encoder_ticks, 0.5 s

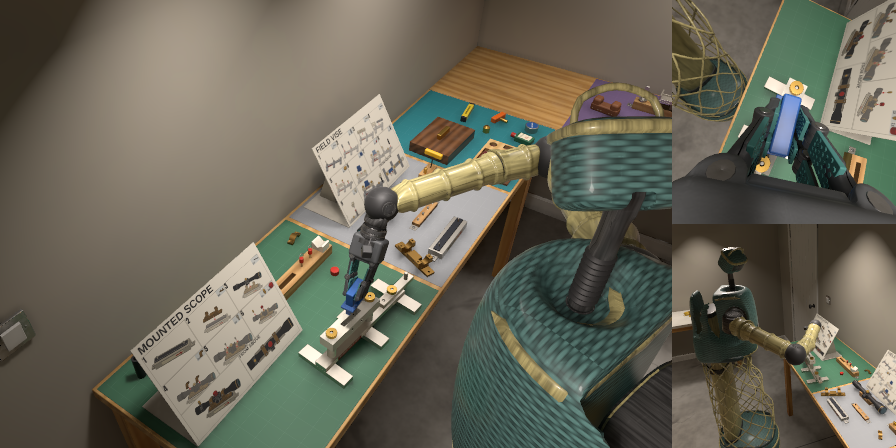R joints 80 44 89 120 100 62 138, 573 5 216, -19 48 -86, 93 38 1, 20. Torso joints 830. Base. Camera -196 679 1347, 59 -46 -66, -61 -79 1
2961,2553,3061,3408,3185,2756,3613,20,830,0,0,2048

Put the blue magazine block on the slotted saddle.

2952,2568,3039,3446,3163,2736,3625,0,831,0,0,2048
